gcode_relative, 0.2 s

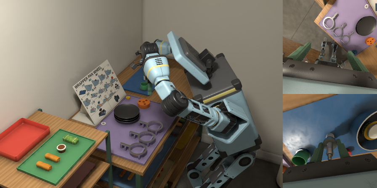R 372 -744 904, 0 1 -100, -51 -86 -1, 40. L 425 76 1266, 0 0 -100, 0 -100 0, 110. Base. Camera 573 1596 2193, -6 -84 -54, -100 7 0

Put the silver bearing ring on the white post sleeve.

T1 G91 G1 X0.1 Y-0.1 Z-13.5 A0.0 B0.0 C0.0 S0.7
